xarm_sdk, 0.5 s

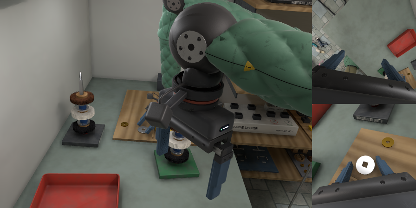R 412 -795 31, 71 -7 -71, -10 -100 0, 68. L 825 -124 475, 0 0 -100, 0 -100 0, 110. Base. Camera 1091 112 777, -56 -68 -48, -79 61 6
right.set_servo_cartesian([412.0, -794.5, 30.9, -179.9, -45.1, -5.8])
right.set_gripper_position(524)
left.set_servo_cartesian([825.3, -124.1, 475.0, -179.9, 0.1, 0.1])
left.set_gripper_position(850)
base.move(0.0, 0.0, 0.0)

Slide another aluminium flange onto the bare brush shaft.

right.set_servo_cartesian([412.5, -794.0, 28.8, -179.8, -45.1, -5.8])
right.set_gripper_position(215)
left.set_servo_cartesian([825.3, -124.6, 474.9, -179.9, 0.1, 0.1])
